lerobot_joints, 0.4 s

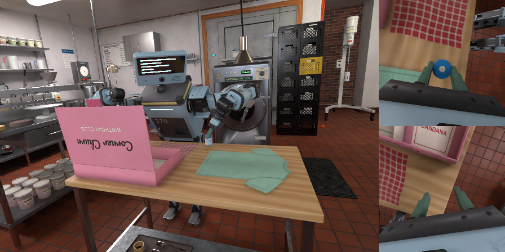R joints 132 48 -73 130 98 -96 52, 421 -162 151, 17 11 -98, 53 -84 0, 60. L joints 98 112 -64 138 124 -69 -69, 293 354 80, 1 -49 -87, -100 -1 -1, 41. Torso joints 255. Base. Camera 1428 714 436, -90 -38 -24, -37 93 -7
{"right_j1.pos": 132.3, "right_j2.pos": 47.6, "right_j3.pos": -73.1, "right_j4.pos": 130.5, "right_j5.pos": 97.8, "right_j6.pos": -96.0, "right_j7.pos": 51.5, "right_grip.pos": 54, "left_j1.pos": 98.0, "left_j2.pos": 112.4, "left_j3.pos": -64.2, "left_j4.pos": 137.9, "left_j5.pos": 124.0, "left_j6.pos": -68.9, "left_j7.pos": -69.2, "left_grip.pos": 38, "t1.pos": 254.6, "forward.pos": 0.0, "left.pos": 0.0, "turn_left.pos": 0.0}

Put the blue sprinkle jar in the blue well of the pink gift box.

{"right_j1.pos": 132.3, "right_j2.pos": 47.6, "right_j3.pos": -73.1, "right_j4.pos": 130.5, "right_j5.pos": 97.8, "right_j6.pos": -96.0, "right_j7.pos": 51.5, "right_grip.pos": 54, "left_j1.pos": 99.6, "left_j2.pos": 111.1, "left_j3.pos": -57.7, "left_j4.pos": 136.6, "left_j5.pos": 128.3, "left_j6.pos": -73.9, "left_j7.pos": -65.0, "left_grip.pos": 29, "t1.pos": 254.6, "forward.pos": 0.0, "left.pos": 0.0, "turn_left.pos": 0.0}
